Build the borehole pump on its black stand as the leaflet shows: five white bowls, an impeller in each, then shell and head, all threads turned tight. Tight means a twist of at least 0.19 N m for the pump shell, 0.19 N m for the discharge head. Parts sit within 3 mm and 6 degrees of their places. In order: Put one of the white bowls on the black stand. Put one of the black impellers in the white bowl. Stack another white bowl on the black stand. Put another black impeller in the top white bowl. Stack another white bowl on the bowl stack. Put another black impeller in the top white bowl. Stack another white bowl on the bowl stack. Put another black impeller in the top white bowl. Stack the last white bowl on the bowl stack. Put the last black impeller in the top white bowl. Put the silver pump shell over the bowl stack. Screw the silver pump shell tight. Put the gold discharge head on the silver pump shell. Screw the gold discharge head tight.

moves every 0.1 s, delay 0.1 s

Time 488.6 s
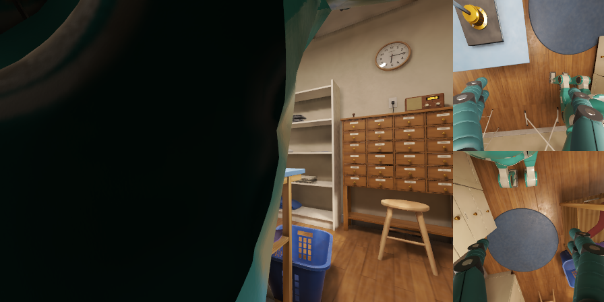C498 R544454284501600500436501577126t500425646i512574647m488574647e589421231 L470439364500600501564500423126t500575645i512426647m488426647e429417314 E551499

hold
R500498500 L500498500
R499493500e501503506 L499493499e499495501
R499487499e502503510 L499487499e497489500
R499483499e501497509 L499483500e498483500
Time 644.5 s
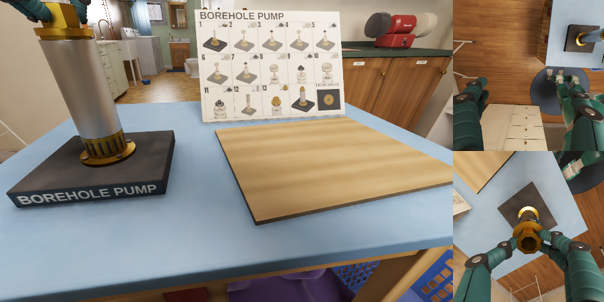C531 R451490321500600500443500418029t500476645i512524646m488522646e521442298 L367426269500600500599500514126t500575645i512426647m488426647e387405207 E492531

R501499500500554499500
R501500500499554499500e499496498
R501500499500553500500
R501499499500553500500
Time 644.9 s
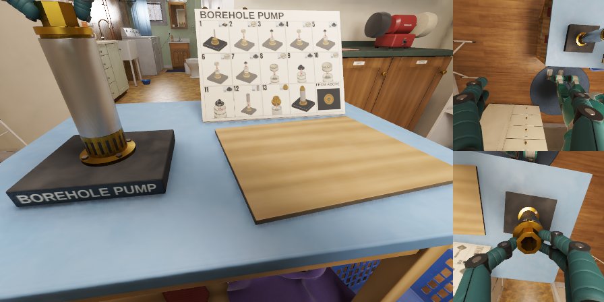C531 R451490321500600500401500486029t500476645i512524646m488522646e522440297 L367426269500600501599500514126t500575645i512426647m488426647e387405208 E492531

R501499499499553500500e500495499
R501500499499554500500
R501500499500554500500
R501499499500553500500
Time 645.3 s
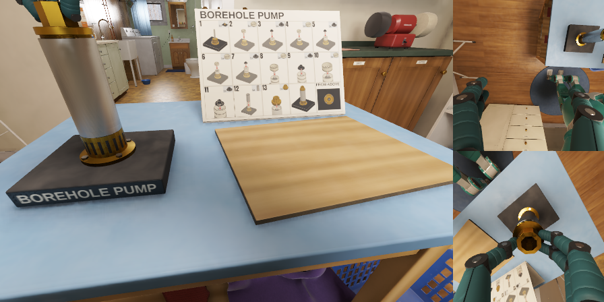C531 R451490320500600500429500570029t500477645i512524647m488522646e522439297 L367426269500600501599500514126t500575645i512426647m488426647e387405208 E492531

R500499499499553500500e499493498
R500500499499554500500
R500500499500554499500
R500500499499553499500
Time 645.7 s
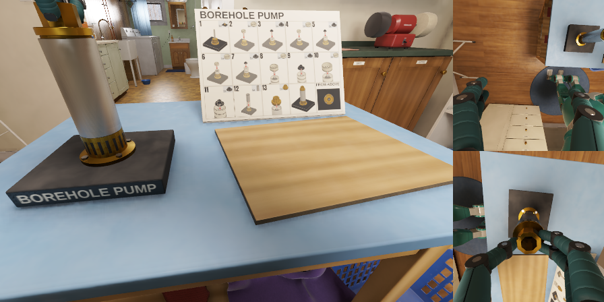C531 R451490320500600500492500600029t500477645i512524647m488522646e521437296 L367426269500600501599500514126t500575645i512426647m488426647e387405208 E492531

R500500499499553500500e500496499
R500500499500554500500
R500500499500554500500
R500500499500553500500e499493498
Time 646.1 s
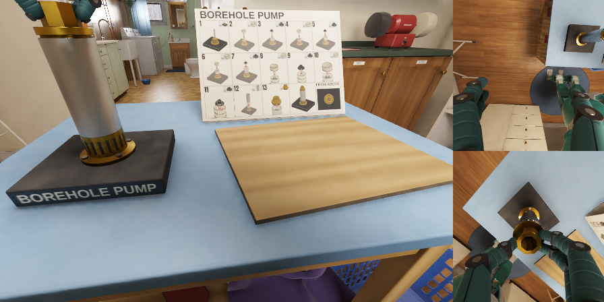C531 R451490320500600500567500574029t500476645i512524646m488522646e521436296 L367426269500600501599500514126t500575645i512426647m488426647e387405208 E492531

R500500499499552500500
R500500499499545500500
R500500500500535500500
R500500499500520500500
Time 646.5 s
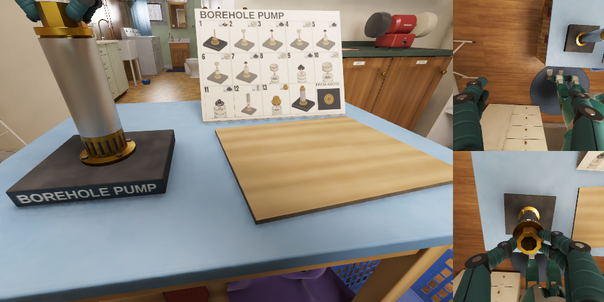C531 R451490320500600500600500505029t500476645i512524646m488522646e521434295 L367426269500600501599500514126t500575645i512426647m488426647e387405208 E492531

R500499499500507500500
hold
hold
Rt500517494i500486496m500489496
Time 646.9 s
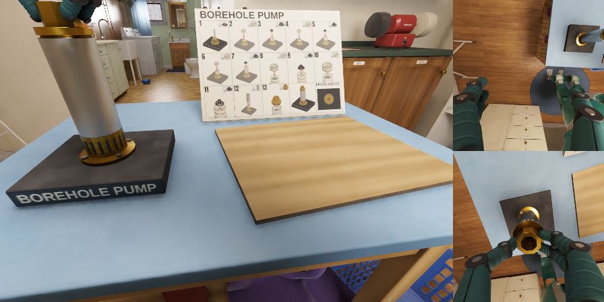C531 R451490320500600500600500499033t500474646i512525647m488523646e521434295 L367426269500600501599500514126t500575645i512426647m488426647e387405208 E492531

Rt500506498i500495499m500496499
Rt500499500i500501500m500501500
Rt500498500i500502500m500502500
Rt500497500i500503500m500503500
R500500500t500497500i500504500m500504500
hold
Ri500501500m500503500
R500500500500496500500t500499500m500502500
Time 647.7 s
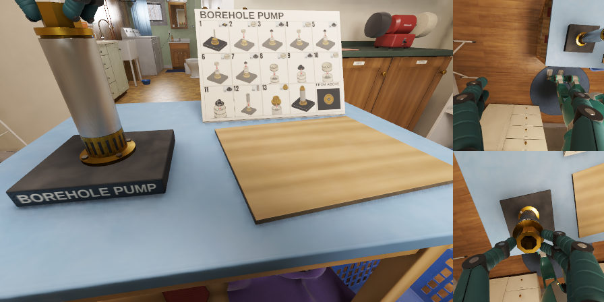C531 R451490320500600500600500499039t500471646i512529647m488527646e521434295 L367426269500600501599500514126t500575645i512426647m488426647e387405208 E492531

R500500500500478500500e502499499
R501500500500458500500m500501500
R501500500500448500500
R501501500500444500500
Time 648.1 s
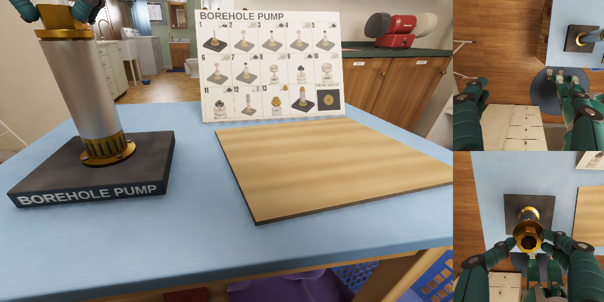C531 R451490320500600500591500542040t500471646i512528647m488528646e521436296 L367427269500600501599500514126t500575645i512426647m488426647e387405207 E492531

R500500500500443501500e501503502
R500500500500443501500
R501499500501442500500
R501499501501442500500
